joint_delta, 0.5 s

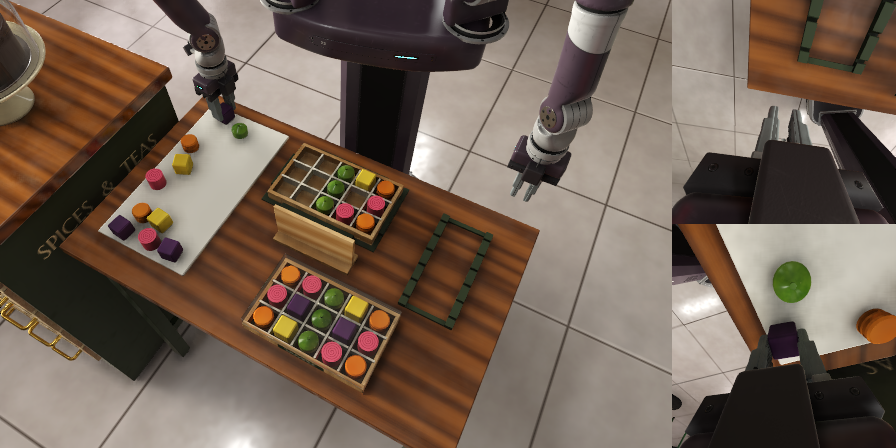R joints 60 43 39 122 0 -24 -128, 158 -354 41, 0 0 -100, 93 -37 0, 35. L joints 36 13 58 98 1 10 -51, 291 353 113, 1 0 -100, -26 -97 0, 16. Torso joints 779. Base. Camera 952 122 939, -51 -12 -85, -24 97 0

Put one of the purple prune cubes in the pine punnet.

R499472493523501512500497 L500500500500500500499500 B500500500
